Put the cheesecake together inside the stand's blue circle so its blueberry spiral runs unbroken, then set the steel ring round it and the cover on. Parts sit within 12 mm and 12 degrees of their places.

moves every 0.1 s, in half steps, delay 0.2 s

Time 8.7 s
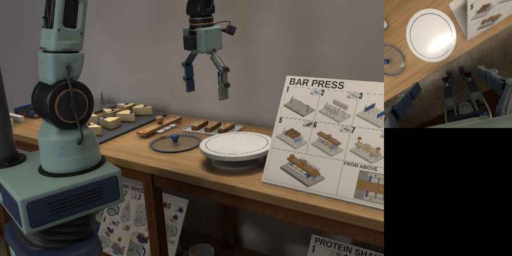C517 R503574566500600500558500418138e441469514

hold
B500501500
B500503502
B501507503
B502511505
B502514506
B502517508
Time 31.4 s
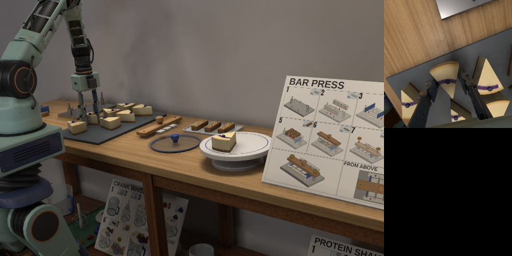C517 R385625718500600500566500575048e394502649

R500500500500500500500
hold
hold
R500500500500500500494
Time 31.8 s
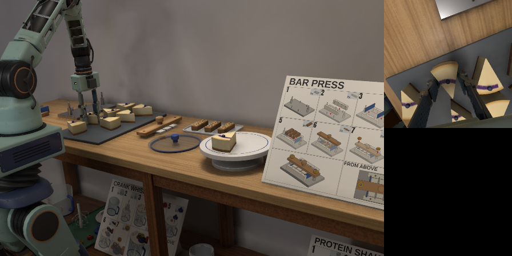C517 R385625718500600500566500575044e394501649

hold
hold
hold
hold
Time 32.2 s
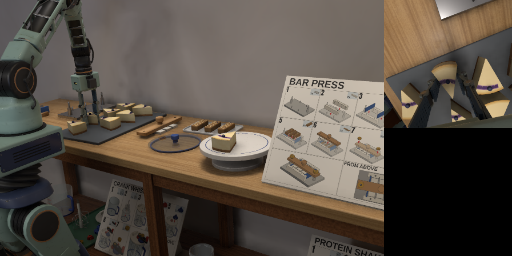C517 R385625718500600500566500575041e394501649

hold
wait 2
R500484500
R500464500
R500434500
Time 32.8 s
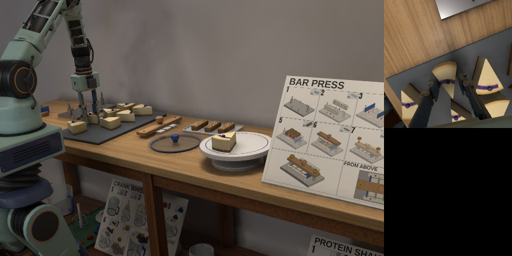C517 R385625718500600500566500575040e394501649

R502414498
R510404492
R522406479
R542420460
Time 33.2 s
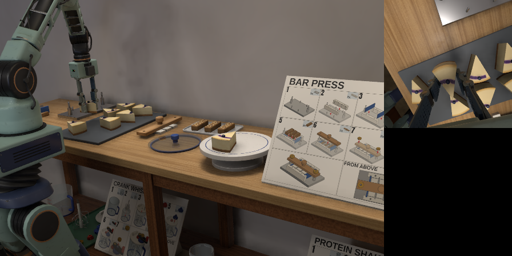C517 R386607717500600501566499575040e393493641

R563436443
R578462429
R587480421
R590492416498498500500
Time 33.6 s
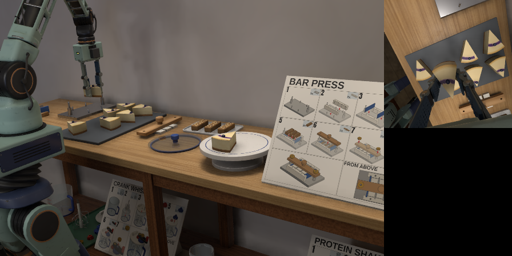C517 R398593706500600501566499575040e395483627

R592496416
R594500415
R592500416
R594500415
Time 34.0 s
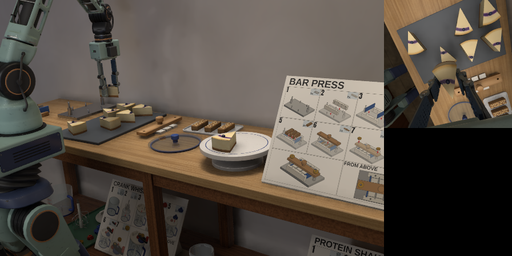C517 R418592688500600501565499576040e397478614

R594498415e520494454
R590500416
R593500413
R590500418498498500500
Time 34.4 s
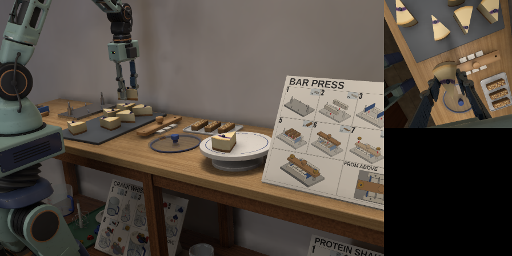C517 R436592672500600501565499576040e400477606

R592498418
R594500415
R592500416
R592500416
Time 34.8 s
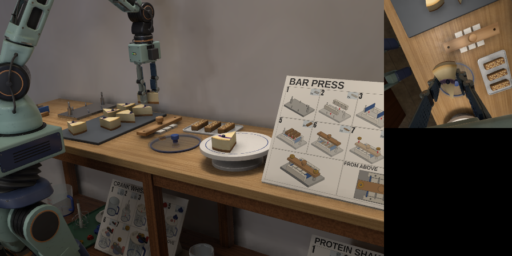C517 R459592652499600500565500576040e406478597

R594498415
R593500413
R592500416
R590500418500498498500
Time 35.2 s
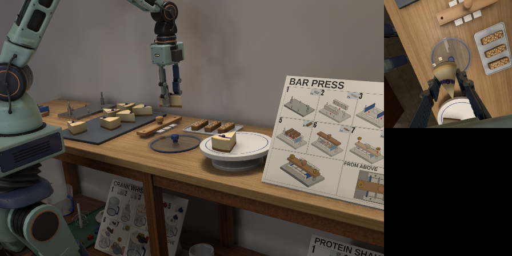C517 R477592635499600500565500576040e412480592

R592500418
R590504418
R585508423
R577514431
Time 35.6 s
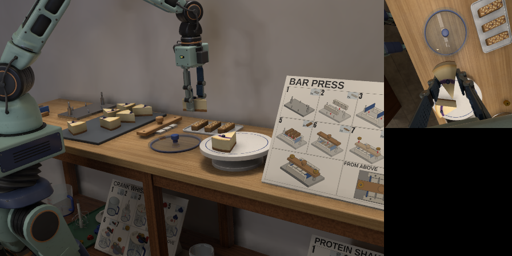C517 R499592615500600500564500577040e424488585

R566522440
R543526462
R522524481
R507512494
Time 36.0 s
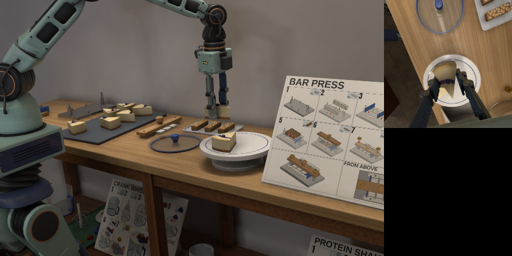C517 R513596603499600500564500577040e432495581

hold
R498500500
hold
hold
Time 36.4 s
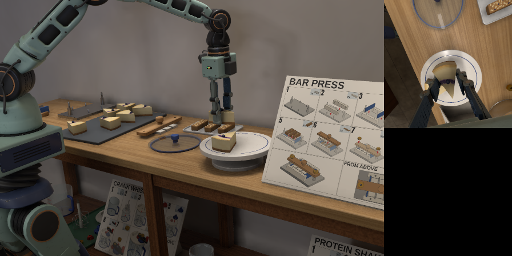C517 R514599602500600500564500577040e434498580

R498510500500498500500
R498524500
R500538500
R500546500
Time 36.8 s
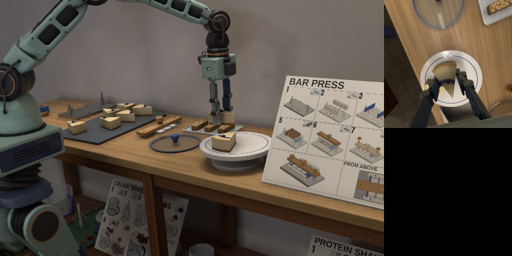C517 R514601602500600500563500577040e435499580

R502546498
R502538498
R503526497
R502514500500498500521
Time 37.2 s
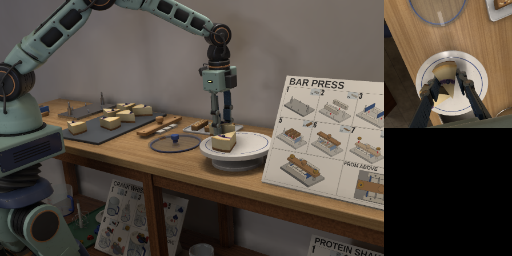C517 R514610602500600500563500577040e437501580

R502506500
hold
hold
hold
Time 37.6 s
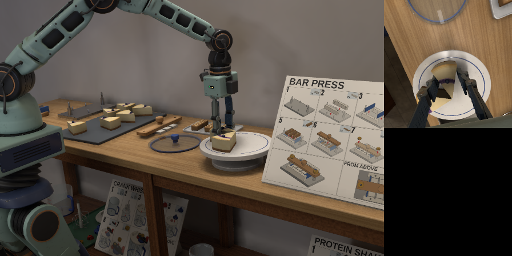C517 R515613601500600500563500578060e439503580

hold
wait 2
R500484500
R500464500
R500438500
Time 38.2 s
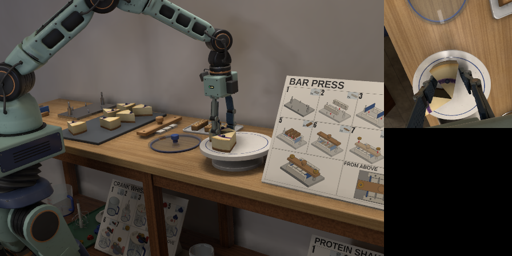C517 R515612601500600500563500578061e438503580

R495422505
R480426531
R463446564500498500500
R450468589
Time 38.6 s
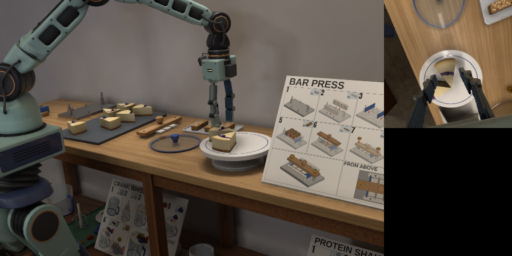C517 R513597604500600500563500578061e433497581

R444484599500496502500
R441494603500496502500
R440500606500496500500
R438500608500496500500
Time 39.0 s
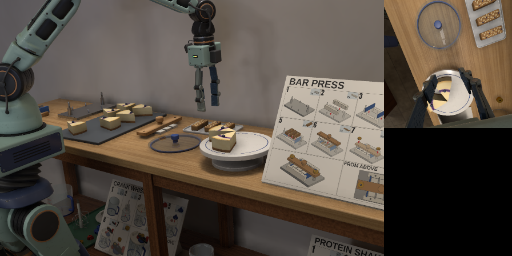C517 R501592624500600500561500579061e427490589

R438500606500496502500
R438500608500494502500
R438500608500496500503
R440500606500496500500
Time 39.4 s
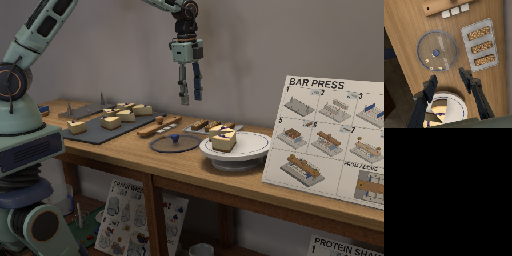C517 R487592648500600500558500582061e423488599

R438500608
R438500608502496502500
R440500608502494500500
R439500610
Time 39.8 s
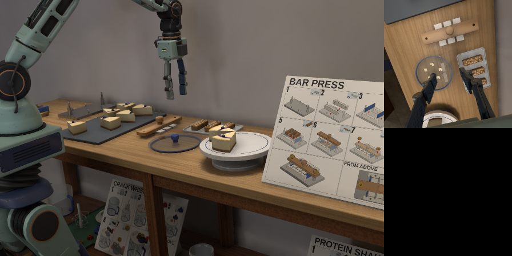C517 R474592671500600500556500583064e420490610

R438502608500496500500
R440500606500494500500
R438500608
R439500610502496500500
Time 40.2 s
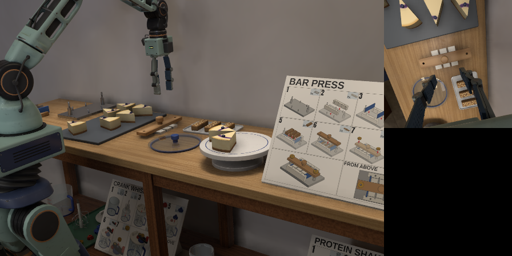C517 R461592694500600499553500585064e418494623

R440502608502496500500
R441506603502496500500
R441514602502496500500
R444530599502496500500
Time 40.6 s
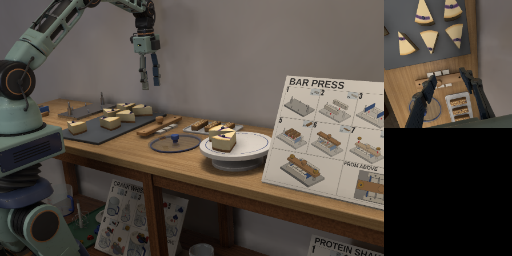C517 R449592715500600500550500586064e415501634

R452550587500496500500
R470570556
R484582528
R498566509
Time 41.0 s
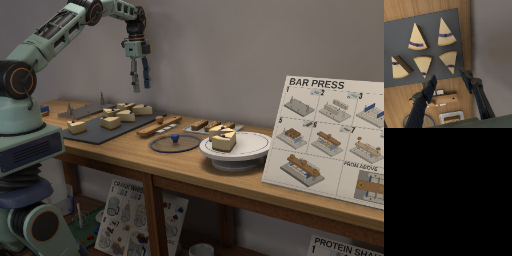C517 R437600734500600499548501588064e410516651

R500544502
R500520500
hold
hold
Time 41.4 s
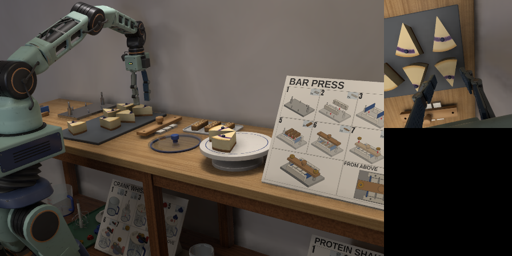C517 R436613736500600499548501588064e410524655

hold
R502510502
R503524503
R503540503
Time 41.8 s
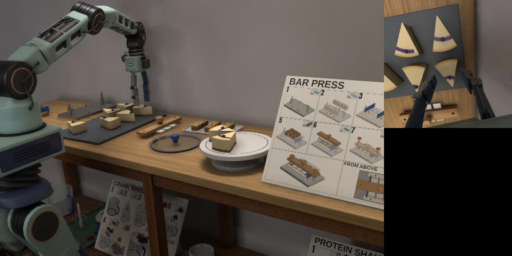C517 R436613736500600500548500588064e410524655

R500546502
R500538500502498500500
R500526498502498500484
hold
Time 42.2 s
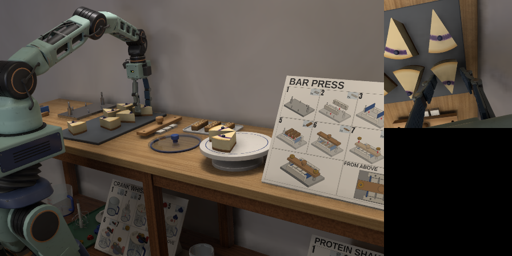C517 R436623737500600500548500588064e411528656

R500504500
hold
R500500500500500500497
hold
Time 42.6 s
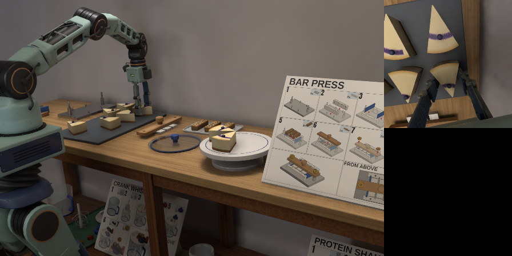C517 R436624737500600500547500588048e411528656

R500500500500500500497
hold
hold
hold
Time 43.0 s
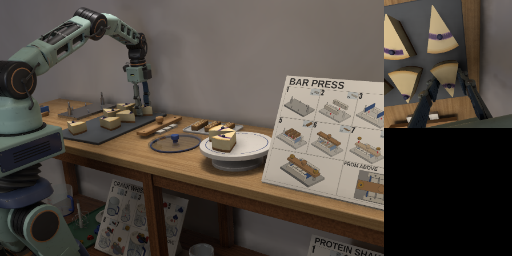C517 R436624737500600500547500588045e411528656

R500500500500500500496
hold
hold
hold
hold
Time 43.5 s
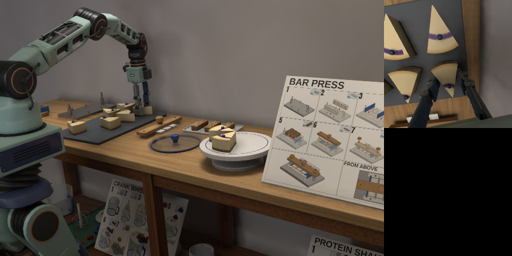C517 R436624737500600500547500588043e411528656

hold
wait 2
R500482500
R500462500
R500434500
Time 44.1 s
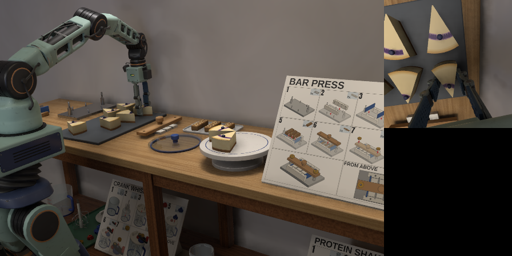C517 R436624737500600500547500588042e411528656

R502414498500502500500
R510404488500506500500e503460479
R518406471498512502500
R539422446498520502500
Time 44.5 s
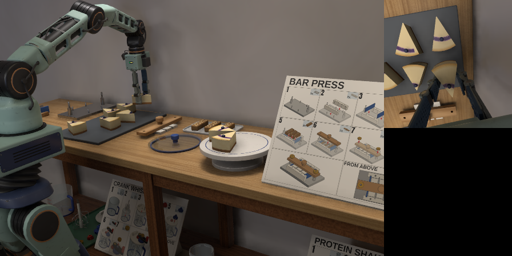C517 R437609736501600500548499588042e410523654

R553442425500528500500
R563466408500534500500
R569480398498538500500
R571492398498538500500
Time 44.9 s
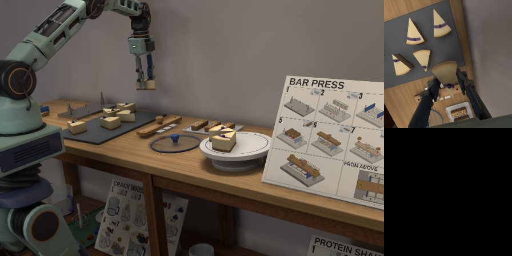C517 R446594724500600501562499578042e413510645

R573498397500538500500
R573500395500540500500
R573500395498540500500
R573500395498538500500
